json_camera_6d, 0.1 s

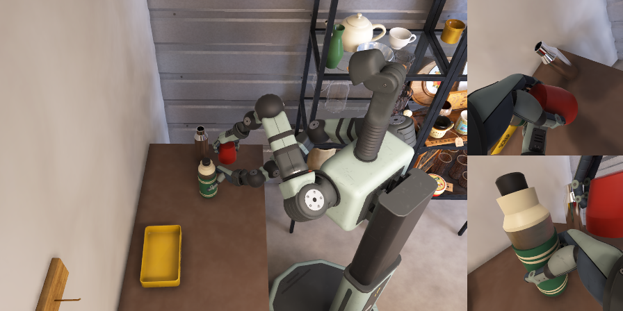R -106 100 1701, -86 51 10, -35 -71 61, 64, tips 13 0 105, 18 79 107, 4 75 106, -10 76 103. L -25 -28 1727, 0 66 75, 99 8 -7, 63, tips 13 -2 105, 17 -77 105, 3 -78 105, -11 -73 102. Base. Camera 1425, 0 -66 -76
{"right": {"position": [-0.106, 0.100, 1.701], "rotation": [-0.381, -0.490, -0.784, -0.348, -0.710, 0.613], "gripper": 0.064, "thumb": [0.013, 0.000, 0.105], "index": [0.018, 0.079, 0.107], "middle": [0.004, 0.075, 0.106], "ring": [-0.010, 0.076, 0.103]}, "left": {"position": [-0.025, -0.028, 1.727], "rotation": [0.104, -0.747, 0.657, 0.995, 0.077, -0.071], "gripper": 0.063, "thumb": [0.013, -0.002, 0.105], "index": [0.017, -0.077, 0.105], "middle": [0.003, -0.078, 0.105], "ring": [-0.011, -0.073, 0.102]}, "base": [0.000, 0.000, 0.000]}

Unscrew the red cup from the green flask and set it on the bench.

{"right": {"position": [-0.106, 0.101, 1.702], "rotation": [-0.382, -0.488, -0.785, -0.348, -0.711, 0.611], "gripper": 0.049, "thumb": [0.013, 0.048, 0.098], "index": [0.018, 0.057, 0.108], "middle": [0.003, 0.056, 0.102], "ring": [-0.010, 0.065, 0.103]}, "left": {"position": [-0.021, -0.005, 1.761], "rotation": [0.250, -0.732, 0.634, 0.968, 0.186, -0.168], "gripper": 0.047, "thumb": [0.013, -0.019, 0.105], "index": [0.017, -0.067, 0.106], "middle": [0.003, -0.073, 0.105], "ring": [-0.010, -0.070, 0.102]}, "base": [0.000, 0.000, 0.000]}
